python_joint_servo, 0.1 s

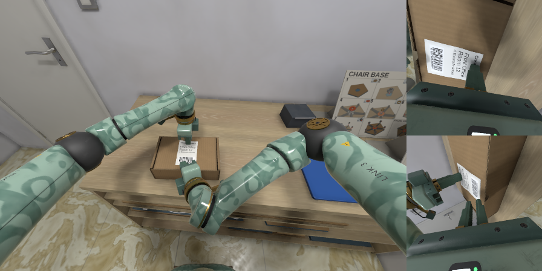R joints 84 7 -119 118 32 -104 56, 430 65 111, 80 36 -48, -46 -14 -88, 10. L joints 74 11 -69 70 100 -116 0, 560 62 91, 1 0 -100, 100 -3 1, 0. Torso joints 291. Base. Head 0 48. Camera 163 0 565, 67 0 -74, 0 -100 0
right.servo_j([1.473, 0.121, -2.084, 2.065, 0.566, -1.817, 0.972])
right.gripper.move(0.010)
left.servo_j([1.293, 0.199, -1.204, 1.225, 1.745, -2.030, 0.000])
left.gripper.move(0.000)
torso.move(0.291)
base.move(0.000, 0.000, 0.000)
head.move(0.001, 0.836)

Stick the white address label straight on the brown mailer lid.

right.servo_j([1.586, 0.151, -2.243, 2.127, 0.359, -1.540, 0.863])
right.gripper.move(0.000)
left.servo_j([1.288, 0.196, -1.205, 1.216, 1.740, -2.025, -0.008])
